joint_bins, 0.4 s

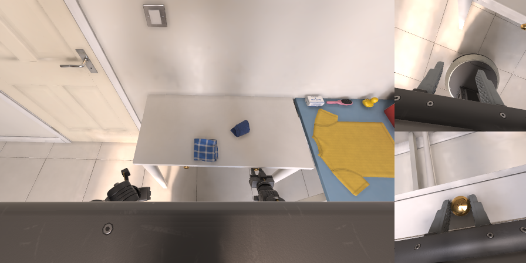R joints -6 5 3 47 -3 13 4, 415 -330 684, 82 -4 -58, 4 100 0, 34. L joints -22 27 -27 122 -17 -82 60, 252 238 861, 20 5 -98, 13 -99 -3, 59. Torso joints 947. Base. Head 0 60. Camera 118 -1 1626, 50 0 -87, 0 -100 0

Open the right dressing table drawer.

123 128 128 133 128 128 128 0 128 129 127 128 128 128 129 137 128 128 128 128 128 128
